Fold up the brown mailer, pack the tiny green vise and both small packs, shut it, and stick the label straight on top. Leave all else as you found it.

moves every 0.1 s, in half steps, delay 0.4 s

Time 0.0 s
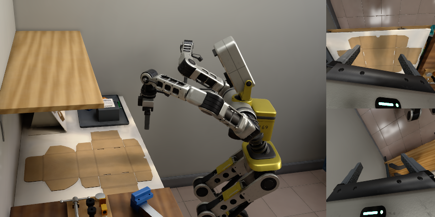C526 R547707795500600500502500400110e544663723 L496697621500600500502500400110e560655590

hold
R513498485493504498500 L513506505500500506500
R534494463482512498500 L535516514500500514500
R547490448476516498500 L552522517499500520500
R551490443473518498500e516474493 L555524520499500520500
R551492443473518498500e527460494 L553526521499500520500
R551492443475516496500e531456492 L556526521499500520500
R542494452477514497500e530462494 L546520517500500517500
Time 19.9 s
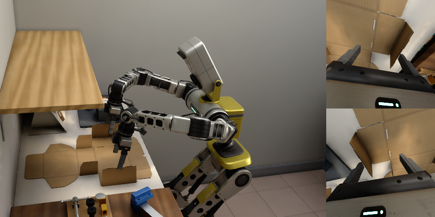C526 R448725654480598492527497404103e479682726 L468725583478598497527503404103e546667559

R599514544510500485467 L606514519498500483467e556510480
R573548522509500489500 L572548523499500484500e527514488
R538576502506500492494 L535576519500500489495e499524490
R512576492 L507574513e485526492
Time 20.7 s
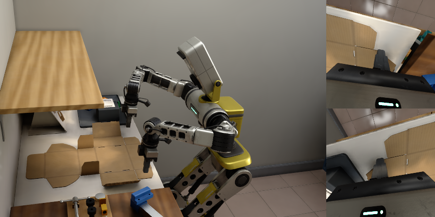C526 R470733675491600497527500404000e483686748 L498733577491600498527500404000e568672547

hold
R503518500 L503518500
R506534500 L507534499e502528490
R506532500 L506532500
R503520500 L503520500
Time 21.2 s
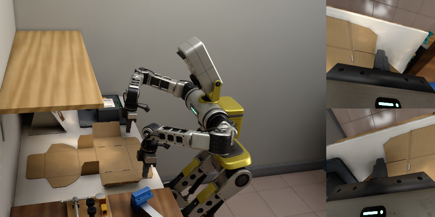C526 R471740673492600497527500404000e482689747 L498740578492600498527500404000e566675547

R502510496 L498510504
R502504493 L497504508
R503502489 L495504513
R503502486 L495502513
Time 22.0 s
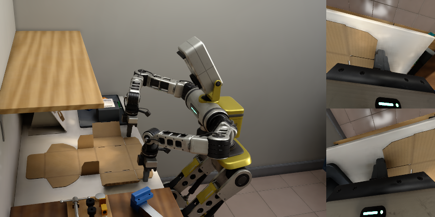C526 R472746673492600498527500404000e481691746 L498746579492600497527499404000e565679546

R503480492469500491500 L498480510531500509500
R503478489465498489500e520512550 L495478513535500511500
R503478483461500488500e523510550 L494478517539500512500
R508480479461500488500e521520546 L492478521539500512500
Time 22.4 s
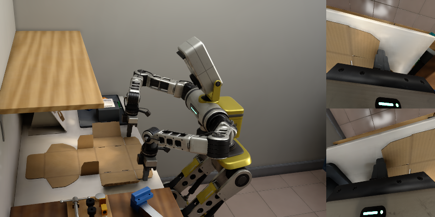C526 R472746672492600498527500404000e481691746 L498746580492600498527500404000e565679546

R509482475461498488500e520522539 L492482527539502512500
R512484469461498488500e516524529 L491484531538502511500
R508484468466500491500 L489484529534500509500
R506480472475502494500 L491478528525498509500
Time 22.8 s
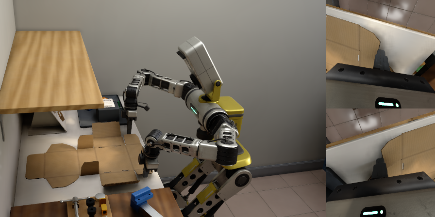C526 R472741671498597476526477406000e485693756 L498741581485597519527523406000e573684543

R508480471486500497500 L492482529514500506500
R511482468496500498500 L492484532
R511486465 L489486535
R511492465 L488490536
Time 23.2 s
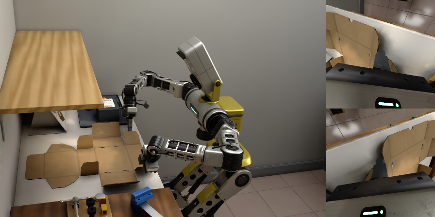C526 R474737665506585448523448418000e489698763 L496737586478585548523552418000e578688542

R510498463503500500500 L488496536496500498500
R511504462508500503500 L489504538492500497500e467478509
R511514465517500506500 L489514535485500495500e460470513
R511524468524500508500 L491522531478500494500
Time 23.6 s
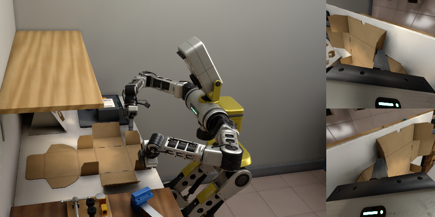C526 R476733658507582443522443421000e487698759 L494733593476582553522557421000e576687542

R508532476528500509500e481474439 L494532522472500491500
R503536486528500509500 L495538513469500491500
R502534490527500508500 L497534511473500492500
R503528492522500506500 L497528508478500494500
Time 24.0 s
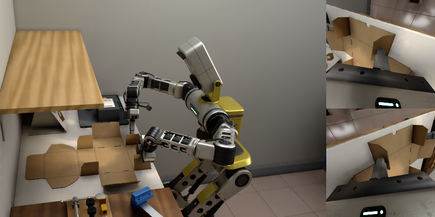C526 R478734650506585448523449417000e482696750 L492734601478585547523552418000e569683544

R502522496514500503500 L498522504487500495500
R500518500 L500518500
R500512500 L500512500
R500502500 L501502499
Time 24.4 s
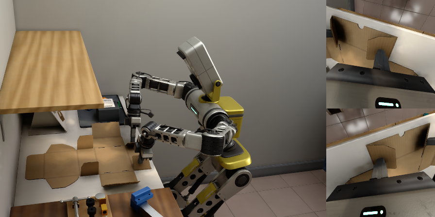C526 R479741646500594467526468409000e478692736 L491741605483594528526532409000e558677549

R498486504494500500500 L502486496504500502500
R497468511493500498500 L503468489507500502500
R494452520507500502500 L505452479493500498500
R491448531524500508500 L509448469475500494500
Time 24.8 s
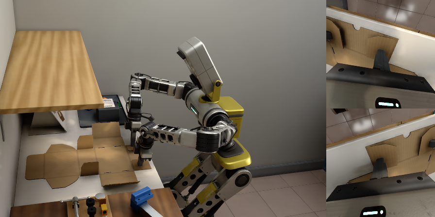C526 R479744645499596473526474407000e478692733 L491744606484596523526526407000e555676550

R485458548532500511500 L515458452466500491500e501458516
R483470558531498509500 L519474441469500491500e508472509
R486468541522484506500 L520490460482500492500e513486502
R492460515514470503510 L522500488493500496500
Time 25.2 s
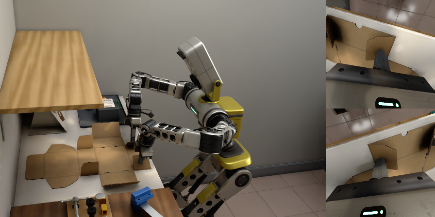C526 R479738648499596473526474407000e478690735 L491738603485596523526526407000e558675549

R496456498510464502508 L523502501
R495460491507462502506 L523502503499500499500
R491472481504462502500e502482476 L523502503499500496500
R487482474503462500508 L523502503
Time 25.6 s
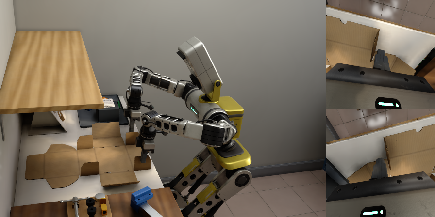C526 R476730658493600493532495405000e480682734 L495732593490599503527506404000e559669551

R484490466500462500500 L521504502499500499500
R483498461499462499508 L521504502499500499500
R480504458499462499500 L523502503
R479504457497462500509 L523502503500500497500
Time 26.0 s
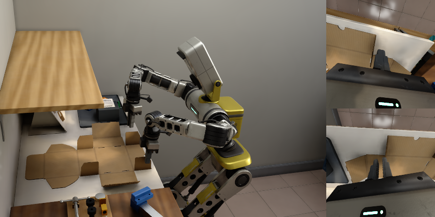C526 R474722656494600496557501418012e480678730 L500733594492600501527504404000e562669550

R480504456497462500500 L521502502499500496500
R481504457497462500508 L521502505
R481504457497462500500 L521504505499500499500
R480504456497462500509 L520506506499500499500
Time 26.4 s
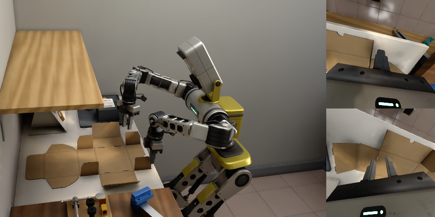C526 R470721648496600495578500437028e479679722 L504733594493600501527503404000e564670549

R480504456497462500500 L515508510499500496500
R480506458497462500511 L511508514
R481514463497462500500 L505510517500500497500
R481526466497462500517 L498510518500500497500
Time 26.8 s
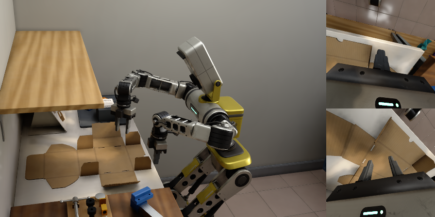C526 R466722639498600492592498461045e479681713 L509734595495600500527501404000e566670548

R484550471499462501500e505522470 L492510518502500496500
R486570480498462504518e500530483 L491510517e478490512
R488580487498462504500e497540491 L491510517501500499500
R488580490498464504500e497542489 L491508517501500499500
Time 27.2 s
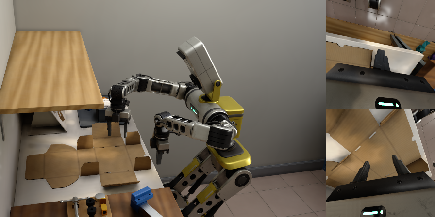C526 R462723630502600491599497489065e480683703 L512735598497600499527500404000e565670549

R492564494500478503500e499532493 L495506510
R497540497 L498502504
R500528500
R500530500
